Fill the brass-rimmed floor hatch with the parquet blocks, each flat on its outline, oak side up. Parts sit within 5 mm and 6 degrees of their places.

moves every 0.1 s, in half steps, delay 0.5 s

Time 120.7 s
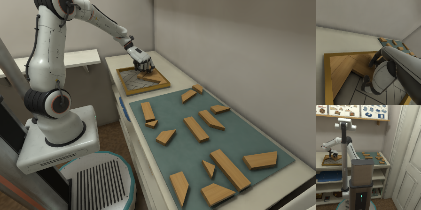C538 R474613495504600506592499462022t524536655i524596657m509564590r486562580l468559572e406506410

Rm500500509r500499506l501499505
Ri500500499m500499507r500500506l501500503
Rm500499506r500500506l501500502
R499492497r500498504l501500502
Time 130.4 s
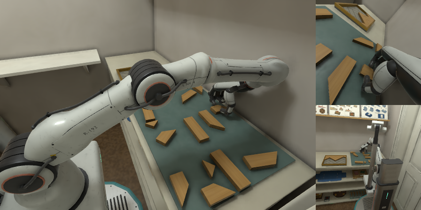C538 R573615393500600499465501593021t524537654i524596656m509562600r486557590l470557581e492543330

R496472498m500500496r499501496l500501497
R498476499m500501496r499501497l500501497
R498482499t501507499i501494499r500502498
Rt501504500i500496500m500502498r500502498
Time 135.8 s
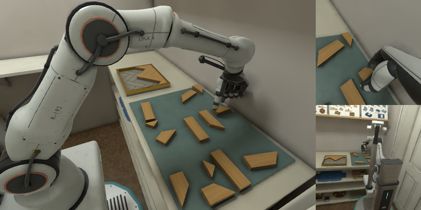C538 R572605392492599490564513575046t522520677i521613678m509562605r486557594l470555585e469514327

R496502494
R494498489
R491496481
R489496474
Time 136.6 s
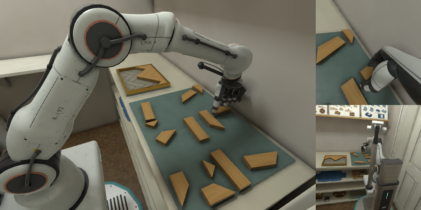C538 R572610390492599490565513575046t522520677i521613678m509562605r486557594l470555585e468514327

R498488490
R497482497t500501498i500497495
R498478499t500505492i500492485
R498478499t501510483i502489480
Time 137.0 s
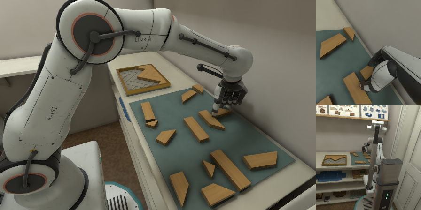C538 R570610385492599490564513575046t522520677i521613678m509562605r486557594l470555585e466511324

R498484499500494500500t501508484i502492485
R500494500502486501500t500502491i501497493
R501500498504474502500t501504493i500502501
R501500498506466501500t501503496i500500499
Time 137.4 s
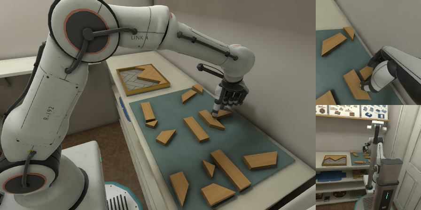C538 R569607384492599490564513575043t522521676i521610675m509562605r486557594l470555585e465510323

R501498498508460501500t502502496i500499499
R502496496508454501500t500500499
R503498497508452501500
R503500497506452501500
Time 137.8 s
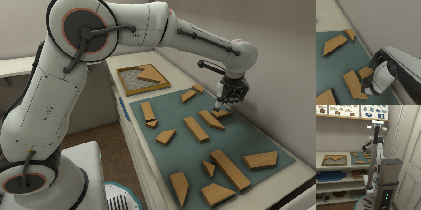C538 R570605384493599490559512580030t523530659i523600657m509562605r486557594l470555585e466511323

R501500498506454501500
R501498498506452501500
R502498496506452501500
R501500498506454501500
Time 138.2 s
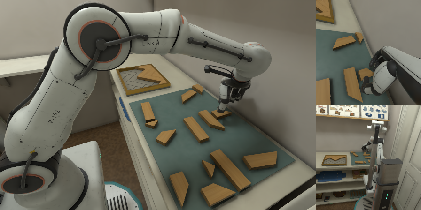C538 R570605384495600493530508595027t524533654i523600656m509562605r486557594l470555585e473516322

R501500498504456500500
R501502498502462501500
R501508498502472501500
R498514499502482501500
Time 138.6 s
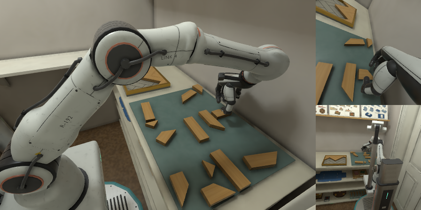C538 R571605384499600497490503599027t523533655i523600656m509562605r486557594l470555585e482525323

R498518499499492502500
R498518499
R499514497
R499506497500500500500
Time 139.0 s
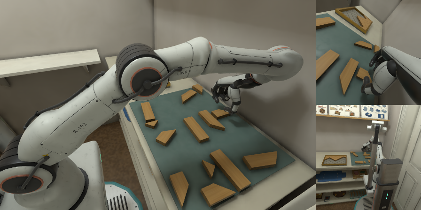C538 R572605384500600499464501593027t523533655i523600656m509562605r486557594l470555585e490536326

R498502499
R498500499
hold
hold
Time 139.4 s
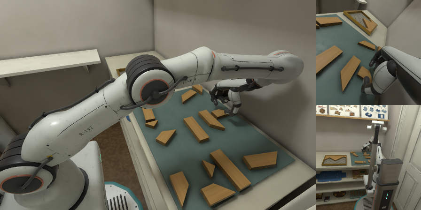C538 R572609384500600499459501591027t523533655i523600656m509562605r486557594l470555585e491539326

R498504499500502500500
R496512500500504500500
R496518500501506498500
R497518501501506498500
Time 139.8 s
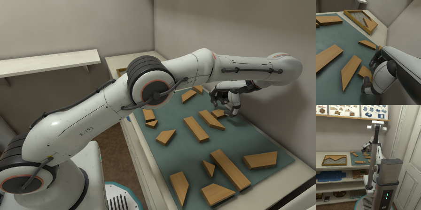C538 R572610384500600499459501591027t523533655i523600656m509562605r486557594l470555585e491539326

R498514499
R498512499
R498508499
hold
hold
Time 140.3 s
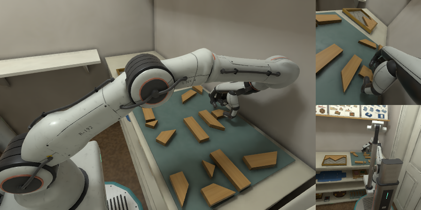C538 R571614384500600499462501592027t523533655i523600656m509562605r486557594l470555585e490537326

R499498497t500505500i500497500
Rt501507500i501495500
hold
Rt500499500i500499500
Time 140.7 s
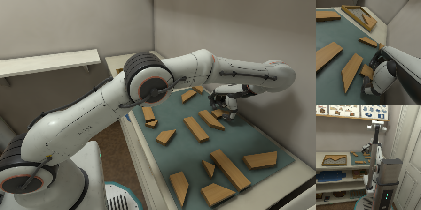C538 R571616385500600499463501593027t523533655i523600656m509562605r486557594l470555585e490537326

Rt500502499i500497499m500500498r500500498l500500498
Rm500500496r500501497l500500497
R498498499t500504499i500496499r500501496l500501497
R498492499i501496499m500500497l501501497
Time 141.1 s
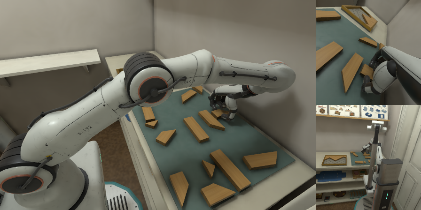C538 R571616384500600499463501593022t524536655i524597657m509562605r486557593l470556584e490537326

R498484499m500500498r500500498
R498476499t501504499
R498470499t501505499i501496499m500500498r500500499l500500499
R498470499
R498474499t500506498i500494498m500500498r500501498l500500498
R498482499
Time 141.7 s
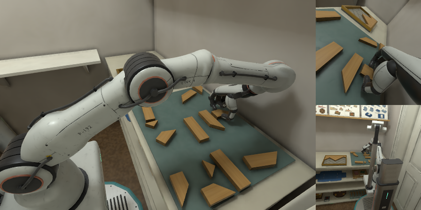C538 R571615385500600499463501593021t524537655i524596656m509562601r486558590l470556581e490537326

R498488499t501507497i501493497m500501498r500501497l500501498
hold
Rt500509497i501492497m500501497r500501498l501501498
hold
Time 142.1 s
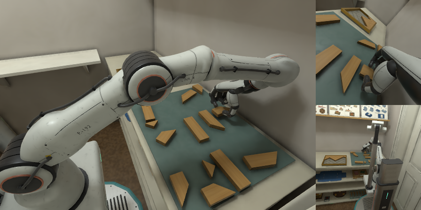C538 R571610385500600499463501593020t524537655i525596657m509562599r486558588l470557580e490536326

Rt500510497i501491497m500500498r499501498
R496496498500502500500t501511496i502490496m500500498l500500499
R491488511500510500500
R482480527503520499500t501512496i502488496m500500498r500501498l500500498
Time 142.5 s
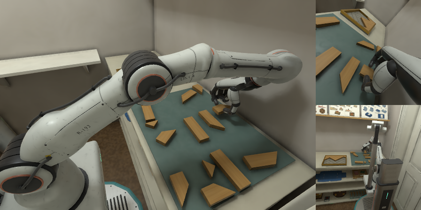C538 R571608385500600499463501593021t524537655i524596656m509563597r486559585l469558577e490536326

R469476548503534499500
R458478562503546499500
R446484575503556497500t501514495i502487494m501501498r500501498l500501499
R439492581503562497500
